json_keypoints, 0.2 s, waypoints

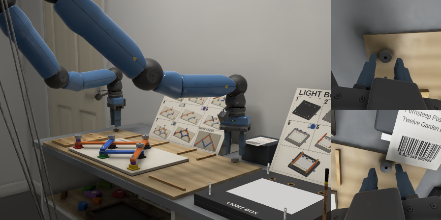R 626 -387 884, 0 0 -100, 39 -92 0, 37. L 609 312 883, 0 0 -100, -24 -97 0, 37. Base. Camera -429 -1256 1248, 64 75 -16, 76 -65 -1
{"right": {"points": [626.9, -386.5, 1003.7, 615.1, -360.5, 883.7, 637.6, -412.9, 883.8]}, "left": {"points": [608.9, 312.1, 1003.2, 601.9, 284.5, 883.2, 615.6, 339.9, 883.3]}, "base": [0.0, 0.0, 0.000]}

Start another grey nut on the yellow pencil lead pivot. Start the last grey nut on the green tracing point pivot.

{"right": {"points": [627.1, -386.5, 992.3, 615.4, -360.5, 872.3, 637.8, -413.0, 872.4]}, "left": {"points": [610.5, 312.1, 991.9, 603.5, 284.6, 871.8, 617.3, 340.0, 871.9]}, "base": [0.1, 0.0, 0.000]}
